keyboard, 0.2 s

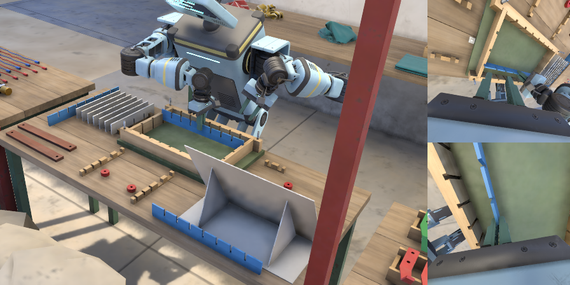R -4 903 1636, 0 100 0, -58 0 -82, 4. L 159 752 1474, -35 90 25, -83 -43 35, 30. Base. Camera 960, 3 51 86, 100 -5 0

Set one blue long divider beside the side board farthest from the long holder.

R> f5 x4
